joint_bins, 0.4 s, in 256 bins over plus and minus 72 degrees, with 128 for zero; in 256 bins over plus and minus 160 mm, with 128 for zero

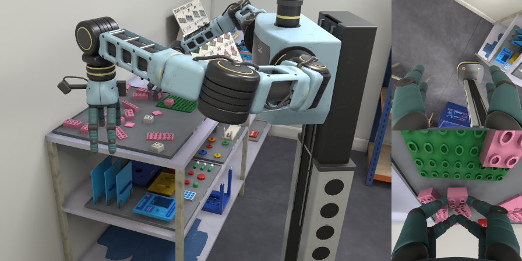R joints 67 95 -100 85 84 -28 -70, 421 -637 47, 46 -20 -87, 38 92 -1, 25, tips 18 -19 130, 19 22 130, -19 6 125, -19 -4 124. L joints 106 48 -94 91 -79 98 -47, 506 235 291, 0 0 -100, 0 -100 0, 112, tips 19 66 131, 19 -66 131, -19 -66 131, -19 66 131. Torso joints 719. Base. Camera 379 1082 728, -8 -89 -45, -100 7 2

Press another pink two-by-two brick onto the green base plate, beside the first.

127 155 130 156 116 126 141 23 128 130 128 128 126 127 128 126 128 128 130 128 128 127 128 127 128 128 128 255 128 128 128 128 128 128 128 128 128 128 128 128 128 128 128 128
